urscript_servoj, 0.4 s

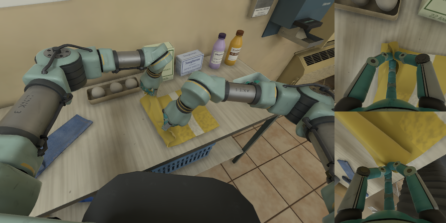R joints 77 22 -86 113 -132 85 32, 438 37 959, 9 37 -92, -81 -51 -29, 0, tips 0 -7 140, 9 -5 145, -7 -2 147. L joints 88 17 -100 76 -145 105 9, 632 145 956, 26 29 -92, 92 -35 15, 7, tips 0 19 143, 4 3 146, -10 1 146. Torso joints 421. Base. Head 5 50. Camera 104 7 1451, 64 6 -77, 9 -100 0
servoj([1.3470, 0.3926, -1.5084, 1.9759, -2.2996, 1.4813, 0.5520]) # right
rq_move(254) # right
set_thumb([0.000, -0.007, 0.140]) # right
set_index([0.009, -0.005, 0.145]) # right
set_middle([-0.007, -0.002, 0.147]) # right
servoj([1.5368, 0.2947, -1.7449, 1.3204, -2.5222, 1.8298, 0.1614]) # left
rq_move(243) # left
set_thumb([0.000, 0.019, 0.143]) # left
set_index([0.004, 0.003, 0.146]) # left
set_middle([-0.010, 0.001, 0.146]) # left
set_torso([0.421])
set_base([0.000, 0.000, 0.0000])
set_head([0.0863, 0.8729])

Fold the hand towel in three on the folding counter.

servoj([1.3114, 0.3892, -1.4628, 1.9754, -2.3434, 1.5513, 0.8072]) # right
rq_move(194) # right
set_thumb([0.000, 0.006, 0.132]) # right
set_index([-0.028, -0.016, 0.114]) # right
set_middle([0.030, -0.017, 0.112]) # right
servoj([1.5346, 0.2870, -1.7438, 1.3103, -2.5258, 1.8247, 0.4743]) # left
rq_move(201) # left
set_thumb([0.000, -0.002, 0.132]) # left
set_index([-0.031, 0.018, 0.112]) # left
set_middle([0.027, 0.016, 0.114]) # left
set_torso([0.419])
set_base([0.000, 0.000, -0.0001])
